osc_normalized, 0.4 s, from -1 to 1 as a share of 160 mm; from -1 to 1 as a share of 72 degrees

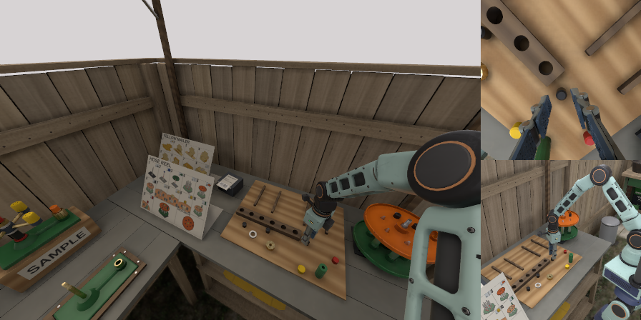R 467 201 62, 1 0 -100, 96 -27 1, 38. Base. Camera -12 191 727, 64 52 -57, 63 -77 0

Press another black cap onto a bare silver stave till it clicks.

[0.007, -0.002, -0.152, 0.000, 0.000, 0.000, 0.45, 0.000, 0.000, 0.000]
